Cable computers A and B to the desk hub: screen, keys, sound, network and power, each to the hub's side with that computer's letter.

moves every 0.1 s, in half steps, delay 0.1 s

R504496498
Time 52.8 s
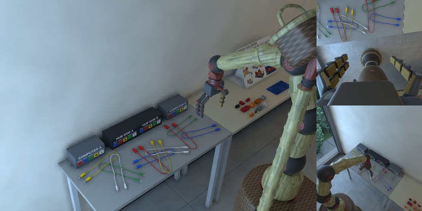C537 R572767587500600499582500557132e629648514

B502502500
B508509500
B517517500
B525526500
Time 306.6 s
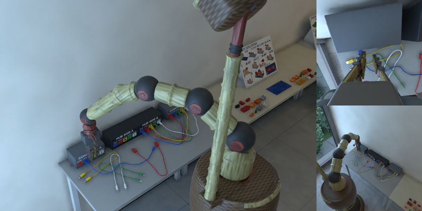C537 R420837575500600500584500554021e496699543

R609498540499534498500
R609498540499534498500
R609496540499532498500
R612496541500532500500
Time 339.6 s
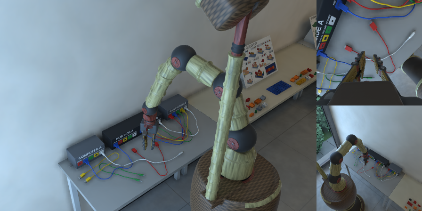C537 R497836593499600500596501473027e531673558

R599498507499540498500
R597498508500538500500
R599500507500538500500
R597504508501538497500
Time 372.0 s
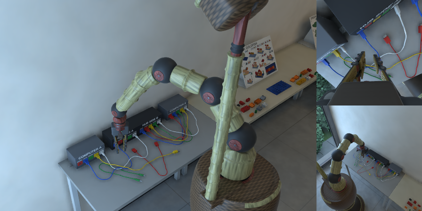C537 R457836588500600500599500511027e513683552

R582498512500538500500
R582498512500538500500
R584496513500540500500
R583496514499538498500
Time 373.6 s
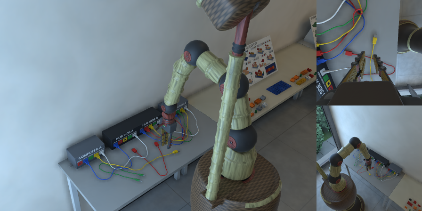C537 R521837598499600500556500417027e545671566

R544516505500522500500
R525508502501512497500
hold
hold
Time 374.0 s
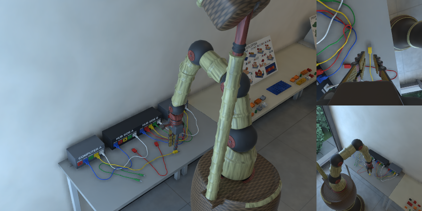C537 R530841600500600500543500410027e549673569

R500496500500500500500
hold
hold
hold
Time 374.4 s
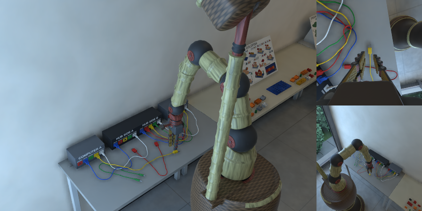C537 R530841600500600500543500409027e549673569

R504512498
R506528499
R506540499
R504540500
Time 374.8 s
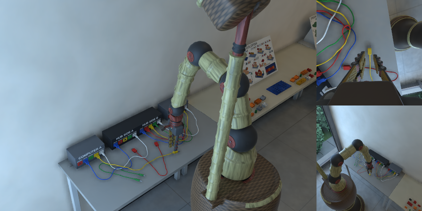C537 R531844600500600500543500410027e548675571

R504534498
R503524497
R502510499
hold
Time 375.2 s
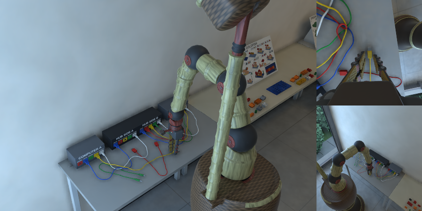C537 R531851600500600500543500410027e547681574

hold
R502496499501500502481
hold
hold
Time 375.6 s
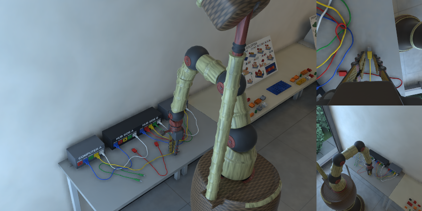C537 R531852600500600500543500410027e547682574

hold
hold
hold
hold
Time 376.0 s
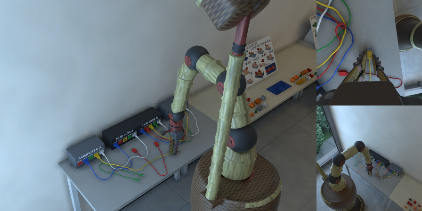C537 R531852600500600500543500409015e547682574

hold
hold
hold
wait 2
R498476496500496500500
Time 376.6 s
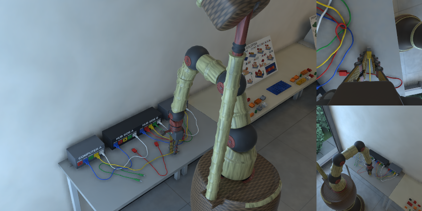C537 R531852600500600500543500410014e547682574

R494454492500492500500
R488442488500480500500
R488448481499470498500
R483452481499462498500
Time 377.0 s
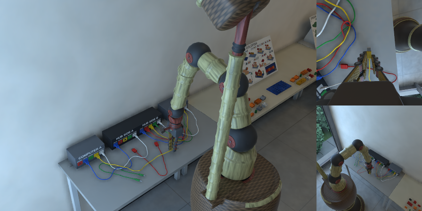C537 R529844598500600500551501414014e547676570

R478456485500460500500
R472464491498460501500
R465472496498460501500
R461482500500460500500
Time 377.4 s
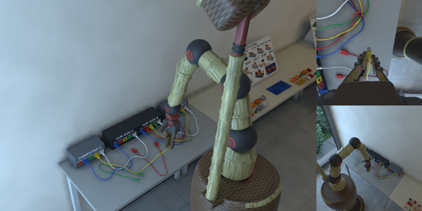C537 R524836596500600500572500431014e547669565

R454490505500460500500
R451496508500460500500
R448498512500460500500
R449500514500460500500
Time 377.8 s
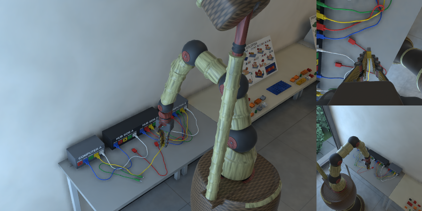C537 R514835597500600500589500454014e542669563

R449500514501460502500
R447498514499460503500
R448500512501460502500
R447500513500460500500
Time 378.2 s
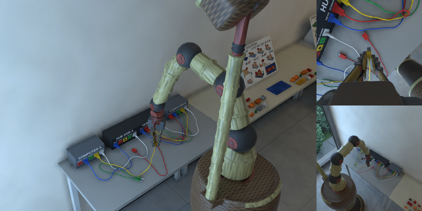C537 R503835600500600500598500480014e537672563

R448500512500460500500
R447498513501460502500
R448500512501460502500
R448500512501460502500
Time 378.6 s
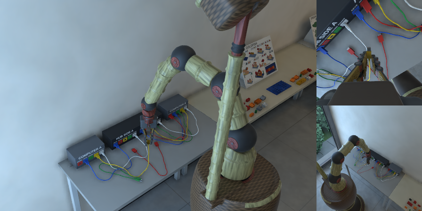C537 R492836602500600500600500508014e531676563

R447498513500460500500
R448500512500460500500
R447498514501460502500
R449502514501460502500
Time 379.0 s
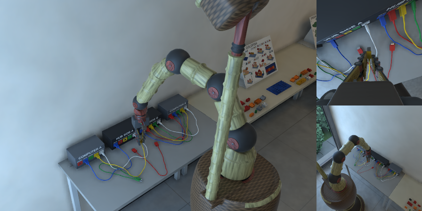C537 R481837605501600500593500536014e526680563

R447504514501462502500
R448514516500464500500
R453526516500468500500
R464534513500480500500
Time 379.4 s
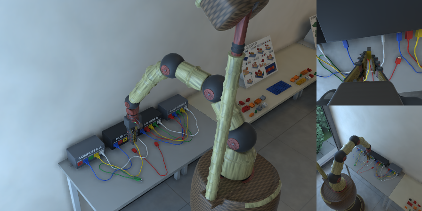C537 R470840608501600500581500559014e520686564

R479532511501490502500
R492518506
hold
hold
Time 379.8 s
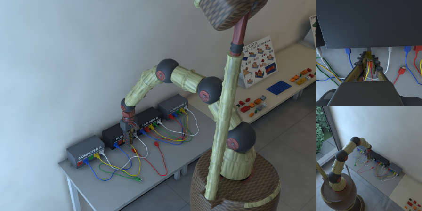C537 R465846610500600500576500565014e516694566

hold
hold
R499498503
R498496505
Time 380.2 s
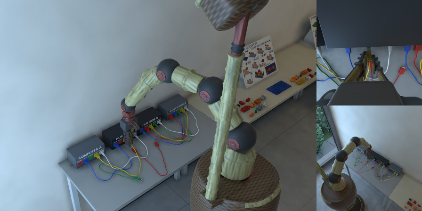C537 R466845610500600500576500565014e516694566

R495496509
R492496512
R488496516
R485494522
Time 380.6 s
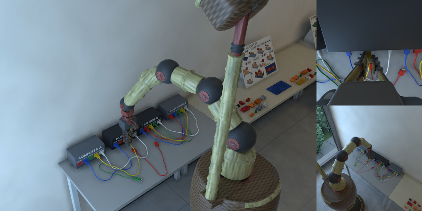C537 R464845612500600500576500565014e516695567

R482492523
R481490526
R481490526
R485490520
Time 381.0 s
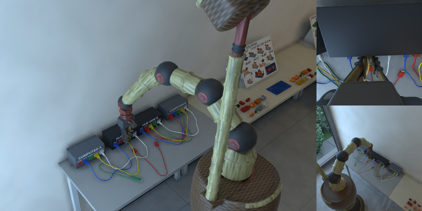C537 R462846614502600498576500565014e515699568

R493492510
R501494502
R503494497
R507494495
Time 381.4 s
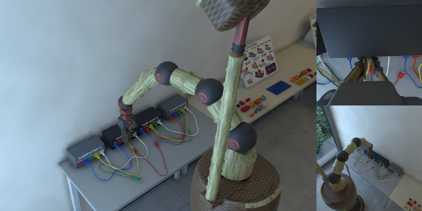C537 R462846615501600499576500565014e515699568

hold
hold
R507494495500502500510
R507494495500502500506
hold
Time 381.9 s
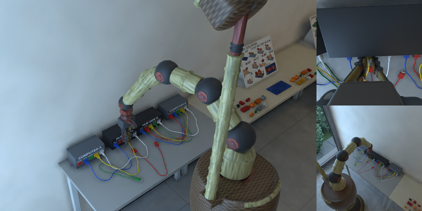C537 R462846614500600500577500564014e515697568

hold
hold
R504494498
R500492500
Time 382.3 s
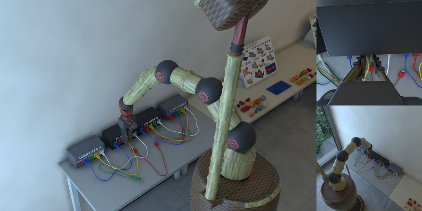C537 R463845614500600500577500564020e516697568

R500478496500498500500
R499462487500494500507
R497450458500486500500
R495454424500480500500
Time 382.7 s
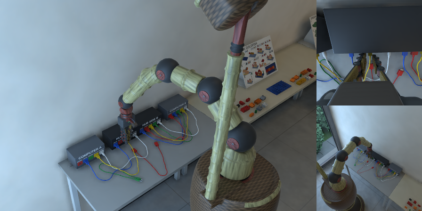C537 R462841612500600500575500566020e516694566

R494468398500474500500
R493486389500472500500
R492496388500472500500
R492498388499474498500
